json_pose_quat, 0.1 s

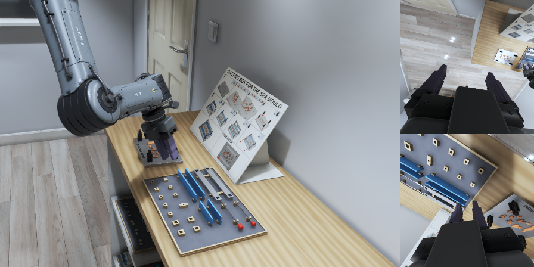R 349 -219 94, 33 -18 -93, -56 76 -34, 26. L 440 374 554, 0 0 -100, 0 -100 0, 94. Base. Camera -6 -1152 665, 39 81 -44, 91 -40 8
{"right": {"position": [0.349, -0.219, 0.094], "rotation": [0.128, -0.320, 0.928, -0.139], "gripper": 0.026}, "left": {"position": [0.440, 0.374, 0.554], "rotation": [0.000, 1.000, 0.000, 0.000], "gripper": 0.094}, "base": [0.000, 0.000, 0.000]}

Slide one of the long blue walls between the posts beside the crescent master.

{"right": {"position": [0.353, -0.228, 0.093], "rotation": [0.136, -0.147, 0.974, -0.103]}}
